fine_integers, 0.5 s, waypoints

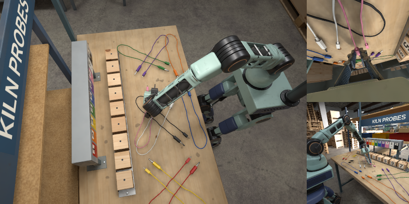R 542 -58 54, -15 -62 -77, 97 -25 0, 16. Base. Camera 664 421 1008, -10 -40 -91, -99 16 4
54183,-5814,5440,20656,16056,-7421,1591,0,0,0

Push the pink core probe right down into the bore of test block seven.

57204,-13148,20019,26853,13575,-3257,0,-15,6,0
